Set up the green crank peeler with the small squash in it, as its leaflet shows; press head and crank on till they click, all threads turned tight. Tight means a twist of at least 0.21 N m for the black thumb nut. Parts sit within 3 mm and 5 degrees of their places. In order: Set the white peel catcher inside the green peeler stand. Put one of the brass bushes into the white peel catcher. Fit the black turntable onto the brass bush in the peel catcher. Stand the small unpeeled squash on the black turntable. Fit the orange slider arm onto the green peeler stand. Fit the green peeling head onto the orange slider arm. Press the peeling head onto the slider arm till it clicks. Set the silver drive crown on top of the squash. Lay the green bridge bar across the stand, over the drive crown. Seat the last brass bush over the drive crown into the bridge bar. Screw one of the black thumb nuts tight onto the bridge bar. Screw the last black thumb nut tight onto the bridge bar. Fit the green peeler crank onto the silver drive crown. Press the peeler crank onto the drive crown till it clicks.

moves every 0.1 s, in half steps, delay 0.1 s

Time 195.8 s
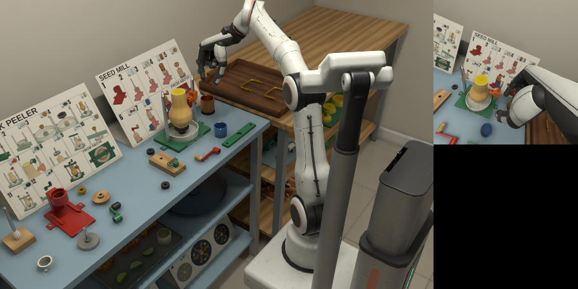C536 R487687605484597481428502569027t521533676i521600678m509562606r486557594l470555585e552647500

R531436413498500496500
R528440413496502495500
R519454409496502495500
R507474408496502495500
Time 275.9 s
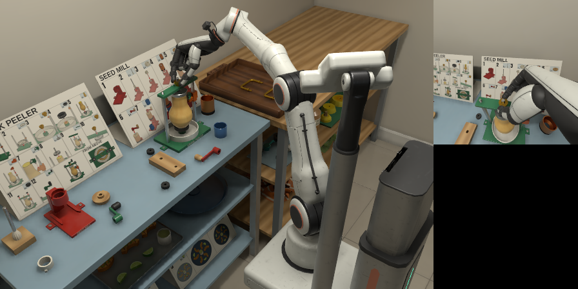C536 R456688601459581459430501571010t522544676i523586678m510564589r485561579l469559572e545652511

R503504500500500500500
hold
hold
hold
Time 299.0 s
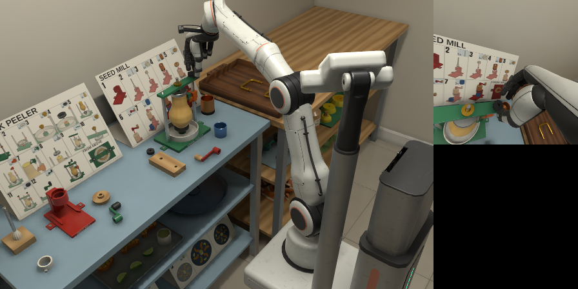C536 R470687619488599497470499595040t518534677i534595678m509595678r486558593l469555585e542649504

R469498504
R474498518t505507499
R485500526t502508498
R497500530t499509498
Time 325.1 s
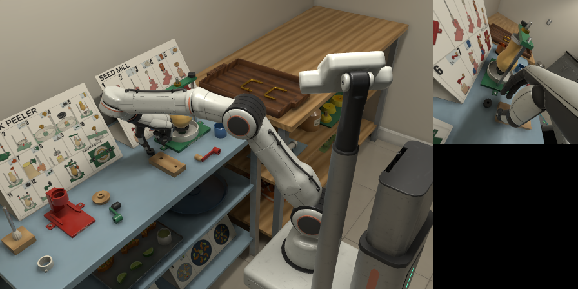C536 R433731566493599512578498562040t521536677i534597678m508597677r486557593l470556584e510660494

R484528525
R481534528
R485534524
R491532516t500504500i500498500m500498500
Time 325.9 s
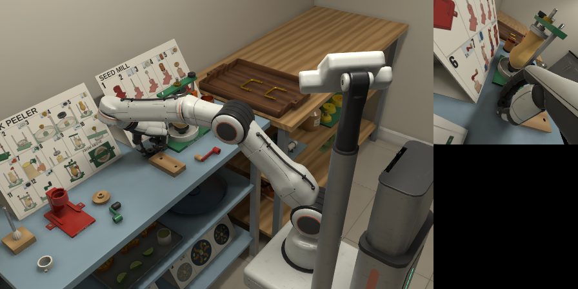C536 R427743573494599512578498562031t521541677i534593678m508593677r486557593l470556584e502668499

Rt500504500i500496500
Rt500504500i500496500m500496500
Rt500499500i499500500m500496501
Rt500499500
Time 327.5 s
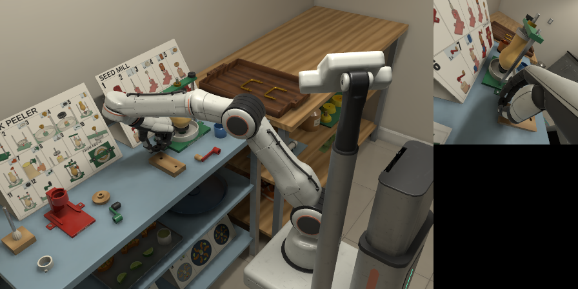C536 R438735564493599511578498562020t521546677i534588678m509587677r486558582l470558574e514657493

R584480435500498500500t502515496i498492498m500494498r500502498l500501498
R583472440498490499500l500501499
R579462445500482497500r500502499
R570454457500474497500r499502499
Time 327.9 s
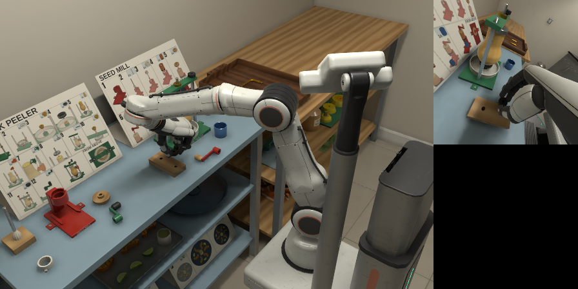C536 R453730552492599511574499567020t521547677i534589678m509587678r486560580l469559572e529648485

R555452474498468496500
R541452486497464498500
R529454492498464499500
R521454498501464498500
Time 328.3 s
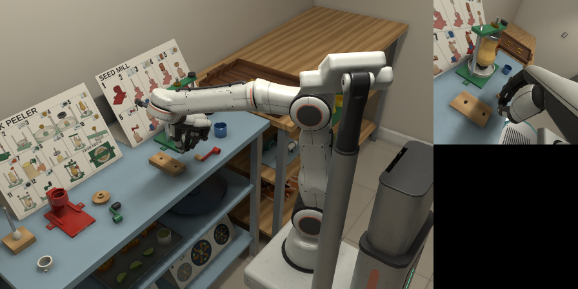C536 R465719547490599508552498585020t521547677i534589678m509587678r485561580l469559572e554642475

R518456503501464498500
R515456506500464500500
R512456507500464500500
R512458507500464500500
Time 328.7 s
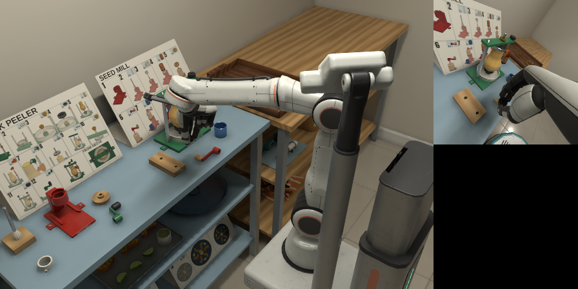C536 R467711547489599505530498596020t521547677i534589678m509587678r485561580l469559572e563642472

R511458508499464502500
R511456508499464502500
R512456507502464501500
R511458506502464501500
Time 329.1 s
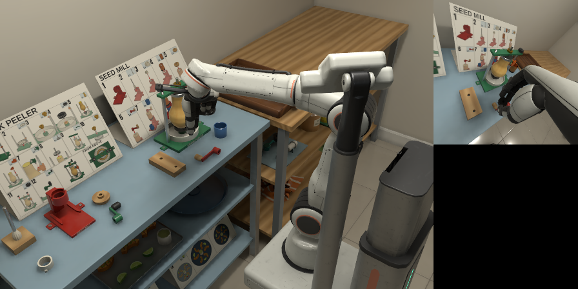C536 R469702549489599501502499600020t521547677i534589678m509587678r485561580l469559572e571643467

R511460506500466500500
R510460507499468502500
R510462507500468503500
R508464509502470501500
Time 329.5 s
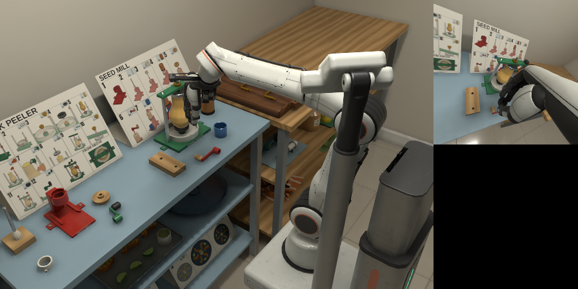C536 R471693550488599498476499597020t521547677i534589678m509587678r485561580l469559572e575644462

R506466509502472501500
R504466511502472501500
R502468514500472500500
R497468518499472502500
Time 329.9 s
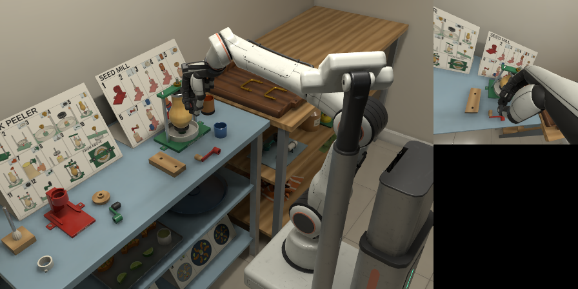C536 R472685552489599496452499588020t521547677i534589678m509587678r485561580l469559572e573644460

R493470522499472502500
R486470529500474500500
R475470539500474500500
R460476553499478502500
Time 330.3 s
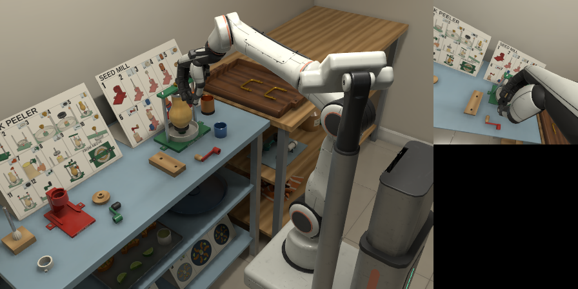C536 R470679557491599493437500578020t521547677i534589678m509587678r485561580l469559572e568643463

R445482566499484502500
R433490575502490501500
R428496576502496501500
R431502571
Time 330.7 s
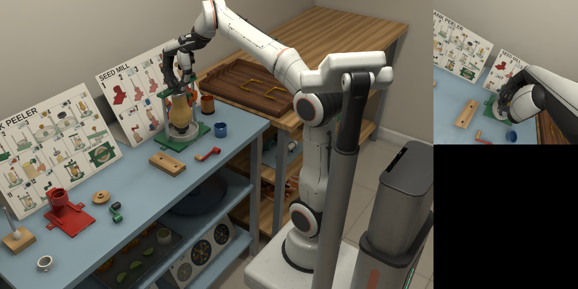C536 R457676572492599492429500570020t521547677i534589678m509587678r485561580l469559572e554642479

R440506563
R455516546
R472526527
R489526512
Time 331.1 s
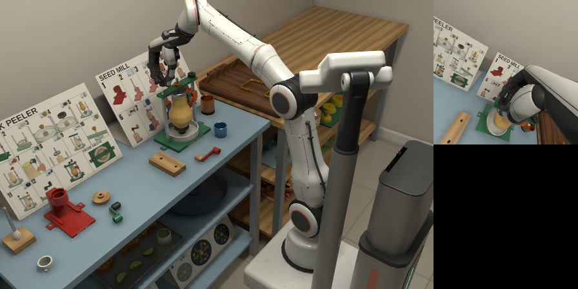C536 R445679584492599491428501570020t521547677i534589678m509587678r485561580l469559572e542646494

R499524502
R501514498t502512497m500495498
Rt502510498i499493498m500496499
hold
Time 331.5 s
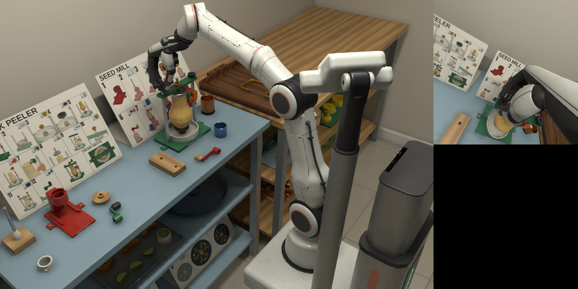C536 R444683585491599492429499570020t522546677i534589678m509587678r485561580l469559572e542646494

Rm499496498
hold
hold
R501498498500500503500
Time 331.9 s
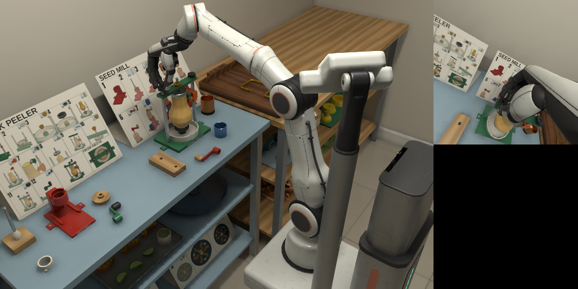C536 R444683585491599492429499570020t522546677i534589678m508586677r485561580l469559572e542646494

hold
R503498500500500500500
hold
hold
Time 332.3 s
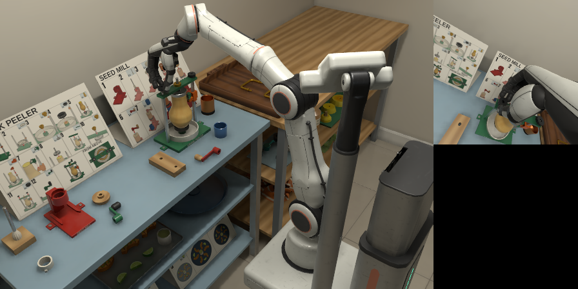C536 R444683585490599492429499570020t522546677i534589678m508586677r485561580l469559572e542646494

R503504500
R503512502
R503514502t501511497m500498499
R503512500
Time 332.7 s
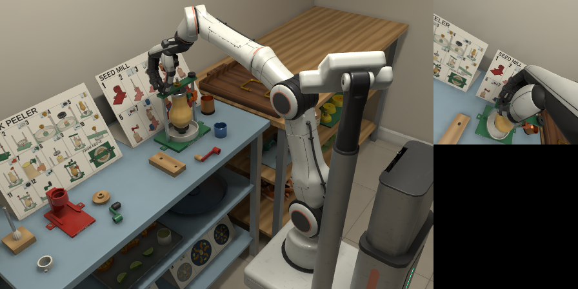C536 R444685586490599492429499570020t522546677i534589678m508586677r485561580l469559572e542646494

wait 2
Rt501512497i499492498m500496499
Rt501513496i499491497
R503500500500502500500t501515495m500495498
R501500498500508500500
R501500498500518500500
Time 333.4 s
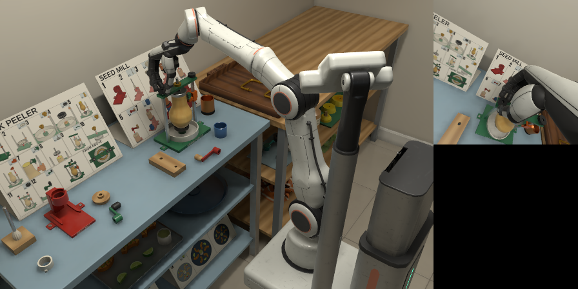C536 R444686585490599492430499571020t522546677i534588678m508586677r485561580l469559572e542646493

R502500497500530500500t501515496m500496499
R502500497500538500500t501513497i498492498m500497499
R502498497500542500500t502515496m500496498
R502498497501542498500
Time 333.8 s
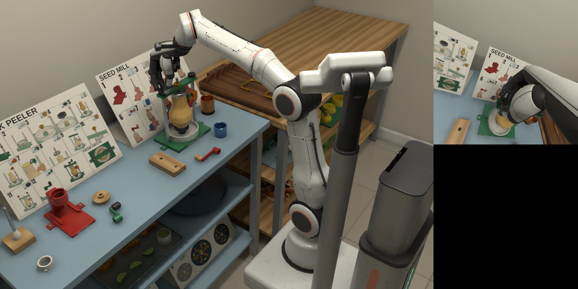C536 R444686585488599494449499586020t521546677i534588678m508586677r485561580l469559572e543645490

R502500497501542498500i498491497
R502500497500540500500m500495499
R502500497498532499500
R503498500500524497500
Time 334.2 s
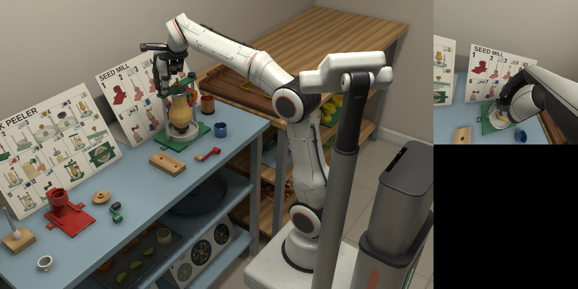C536 R444686585486599499477498597020t521547677i534589678m508586677r485561580l469559572e541645489

R503498500500514497500
Rt502512497i499492498m500497499
Rt502514496i499491497m500496498
R503500500500498500500t502515496
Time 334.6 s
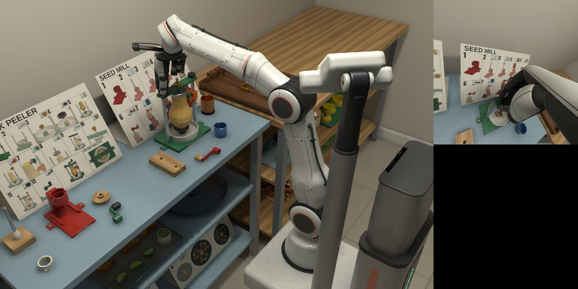C536 R444686585487599500486499599020t521546677i534588678m509586677r485561580l469559572e540646489

hold
hold
R500502503t501511497i498493498m500497499
R498504506t500504499i499498500m500499500
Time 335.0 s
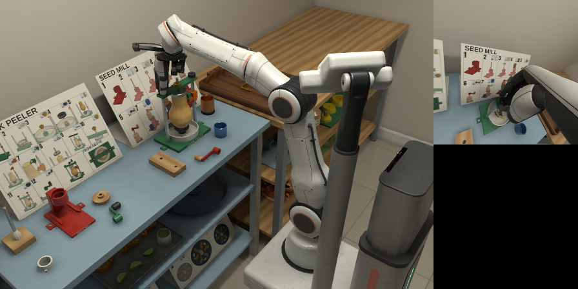C536 R444686585488599500485499599020t521546677i534588678m509586677r485561580l469559572e540646489

R498504509t500499500i500501500m500501500
R500504510i501502500m500502500
R494504511t501500499i501504500m500503500
R489500512t501501499i500504500m500503500
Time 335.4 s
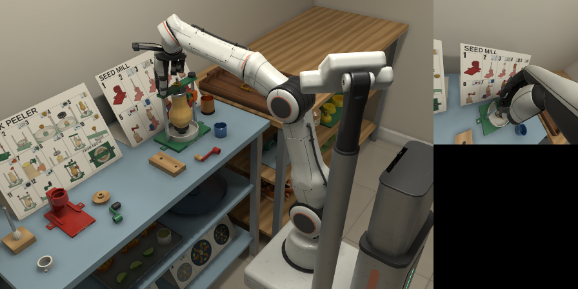C536 R443687586488599499485499599026t520540678i534589678m509587677r485561580l469559572e539646490

R481500516t502499499i500506500m500506500r500499502l500499502
R477502520t502500499m500506501r500500505l500500504
R483502530t502503499i500502501m500505501r500499506l500498505
R492500534t501507499r501495506l501497508
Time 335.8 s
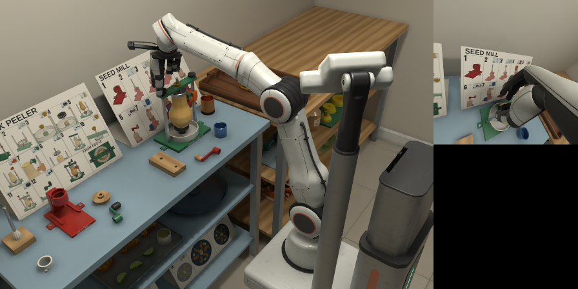C536 R439687589488599499485499599042t522531678i534595678m509593677r485560583l468559575e535648493

R508500533t499510498i499500500r501496506
R522500531t497512497r500499506l501500504
R533498522t493511497r500501505l501500502
R539496515t489515497r500500503l501500502
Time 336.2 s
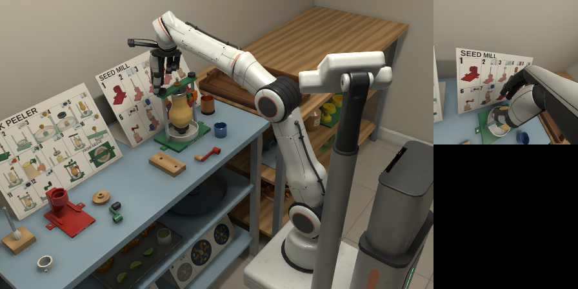C536 R440687595487599498486500599043t534531677i533595678m509595678r486557592l469557582e533649497

R544496505t486515497r500500502
R543496490t484506499l501499501
R526498472t482495501
R507500468t488491502
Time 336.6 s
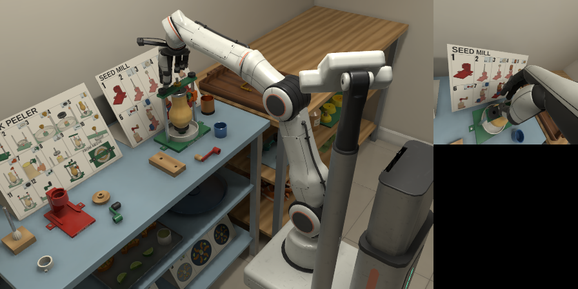C536 R447687595487599499487499599023t522551673i533595678m509595678r486557593l470556584e537647494

R501500478t492491502
R502498491t501492502m500501500
Rt507495502
Rt508497501
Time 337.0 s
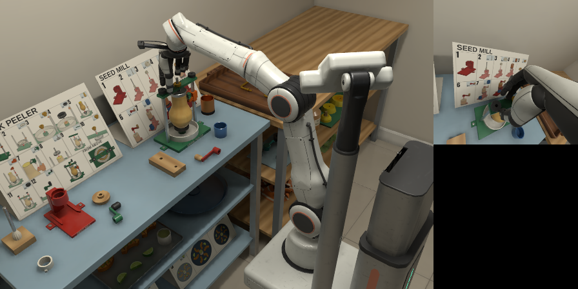C536 R447687591488599500486498599034t514540676i533595678m509595678r486557593l470555584e540646491

Rt506499501
R496498495t506499500
R485498484
R474498481t507500500
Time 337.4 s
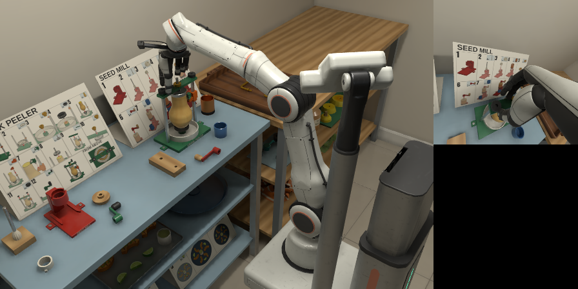C536 R446687590488599499485499599038t517536676i533595678m509595678r486557593l470555584e539646491

R468498489
R468500503t508504500
R473500520t506506500
R486500529t503507499
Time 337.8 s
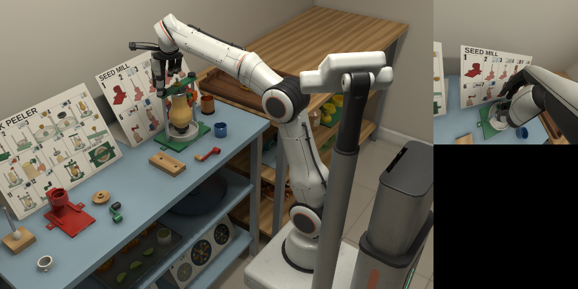C536 R440687589488599499485499599041t524533677i533595678m509595678r486557593l470555584e536647492

R499500534t501508499
R513498532t498508499
R527498528t495508499
R536498519t491510498
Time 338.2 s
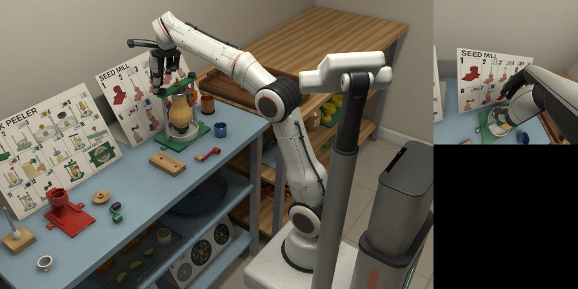C536 R439687594487599499486500599042t533532678i533595678m509595678r486557593l470555584e532649497

R543498510t488512498
R544498498t485512498
R537498481t482500500
R515500466t481491501
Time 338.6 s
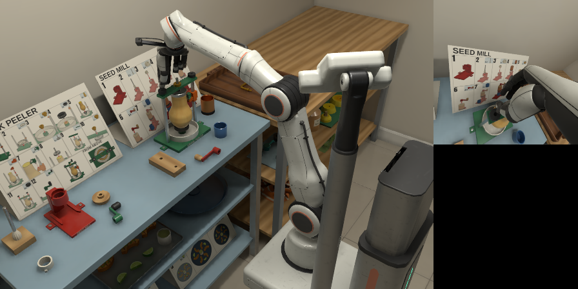C536 R446687595487599500487499599022t528553674i533595678m509596678r486557593l470555584e536648495

R495500464t486487502
R483500470t492486502
R474500481t499488502
R470500493t504492501
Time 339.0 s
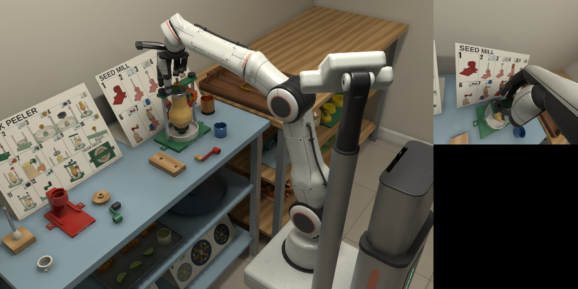C536 R444687589487599500486498599037t509538675i533595678m509596678r486557593l470555584e539646491

R468500506t507496501
R476500519t510500501
R487500530t511506501
R501500536t510511500
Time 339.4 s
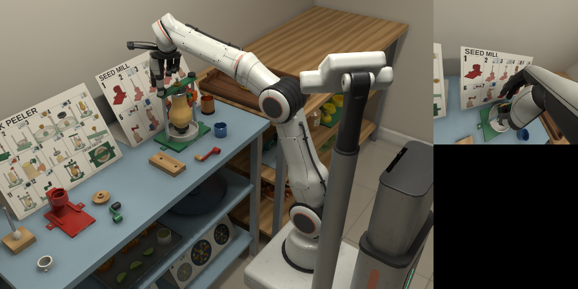C536 R438687591488599499485499599050t518524678i533595678m509596678r486557593l470555584e533649495

R516500535t506516499
R528500529t500519498
R538498519t494519497
R544498505t490517497
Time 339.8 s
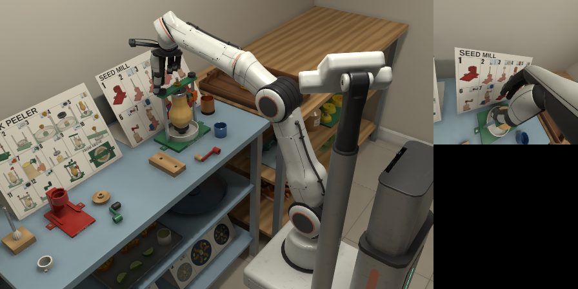C536 R440687595487599498486500599045t536529678i533595678m509596678r486557593l470555584e533649497

R542496494t483519497
R536494485t478517497
R527498478t473505499
R515496476t466498500
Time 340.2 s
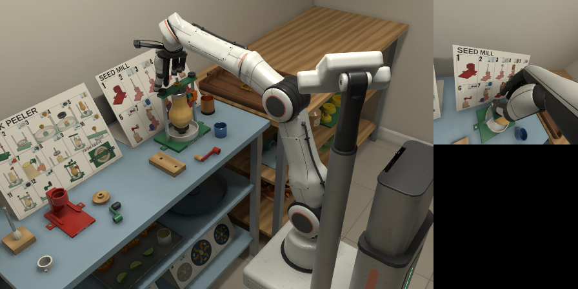C536 R444688592486599499487499599022t546553673i533595678m509596678r486557593l470555584e538647493

R504494478t462490501
R495494486t460484502
R492496501t463478503
R493506510t464478502
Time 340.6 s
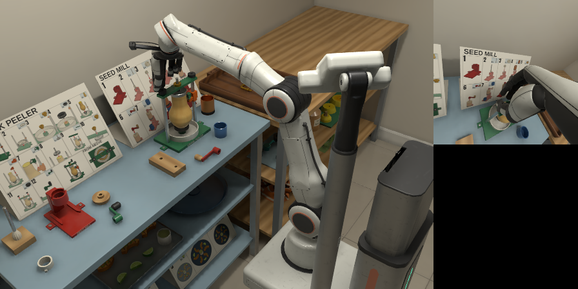C536 R440685588486599500487498599022t530553672i533595678m509596678r486557593l470555584e538647491

R500514510t470482500
Rt480489499
Rt491496499
Rt500502500
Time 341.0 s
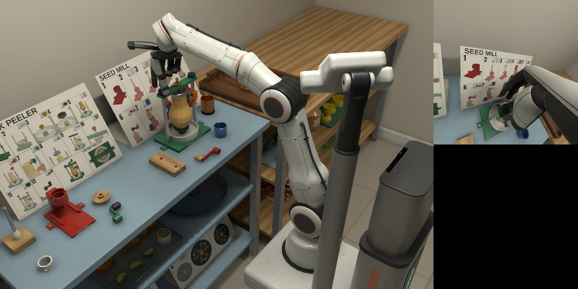C536 R440687589488599499486499599045t497529674i533595678m509596678r486557593l470555584e535648494

R508494496t506505501
R517496490t510506502
R527498488t513507502
R534498491t517505502
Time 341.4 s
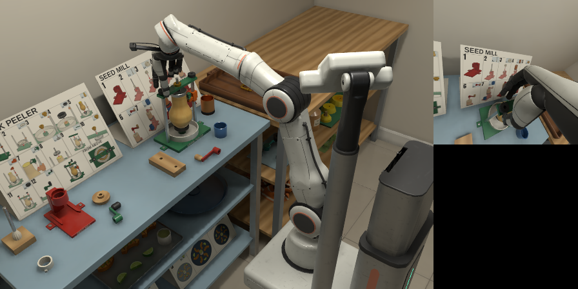C536 R442687588488599500485499599041t503533675i533595678m509596678r486557593l470555584e537647492

R534492495t515503501m500499500
R525484494m499494498
R515478494498498499500t505501500m498489497
R508478496500490497500m498489497
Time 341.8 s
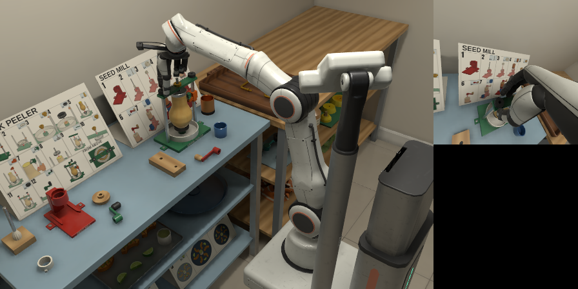C536 R446685587487599499484498599038t520537677i533595678m509598678r486557593l470555584e541645489

R500486497501480498500m500499500
R496494499502470497500
R498496499502464497500
R496498499504460498500m500501500
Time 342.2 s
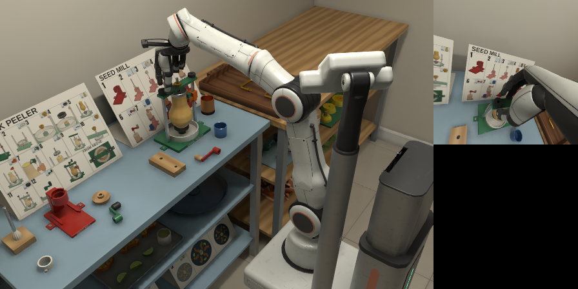C536 R446683586490600498463498593036t521537677i533595678m509594678r486557593l470555584e542645489

R497498498503462500500
R498498499503464500500
R498498499503466500500
R497498498501466498500
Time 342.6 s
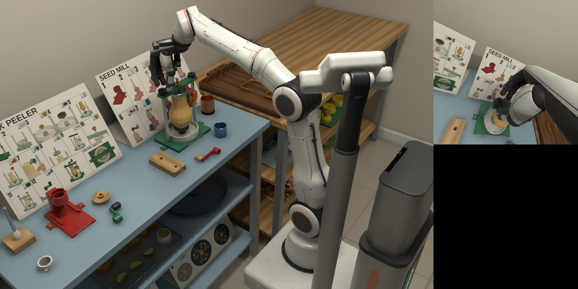C536 R445683586493600498438497579036t521537677i533595678m509595678r486557593l470555584e543645491

R497498498501466498500
R498498499501464498500
R497500498501466498500
R498498499504466498500
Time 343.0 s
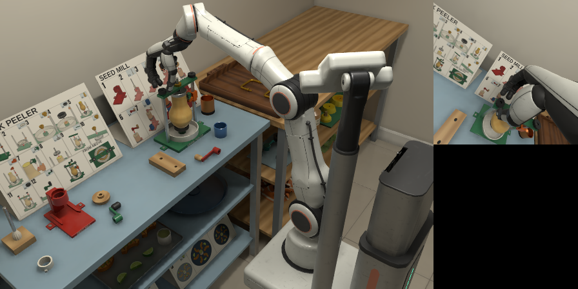C536 R444683585495600498422498562036t521537677i533595678m509595678r486557593l470555584e542646494

R497500498502466497500
R497500498501468498500
R498506499500474500500
R501512498500486500500
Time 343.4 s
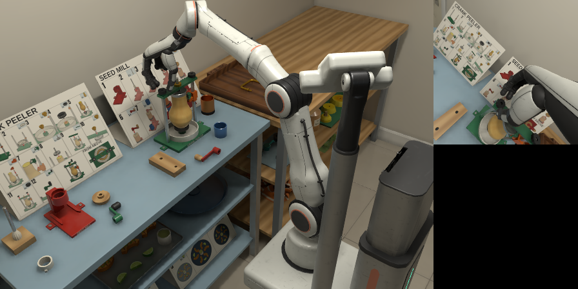C536 R443683585498600499409498541036t521537677i533595678m509595678r486557593l470555584e539648499

R501518498t500506500i500496500m500496500
R502516497
R504508498t500506500i500496500m500496500
R503502500t500505500i500495500m500496500
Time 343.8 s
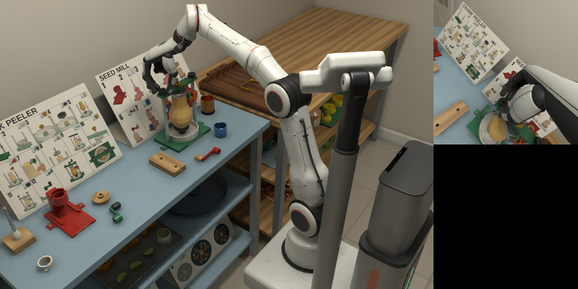C536 R443687585498600499407499537028t522543677i533592678m509591678r486557593l470555584e539648500

Rt500505500m500496500
Rt500500499i500495500m500496500
Ri500495500m500496500
Rt500508498i500497499m500498499
